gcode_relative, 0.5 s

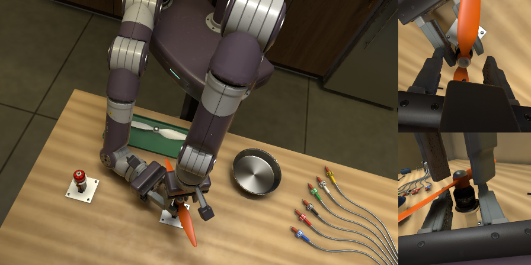R 330 363 935, -26 96 12, 96 26 -1, 39. L 329 365 971, 1 0 -100, -92 39 -1, 60. Base. Camera 601 551 1795, -44 -32 -84, -79 59 18

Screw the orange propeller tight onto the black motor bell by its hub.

T1 G91 G1 X12.0 Y-46.3 Z-1.5
T2 G91 G1 X-10.3 Y-7.0 Z48.3
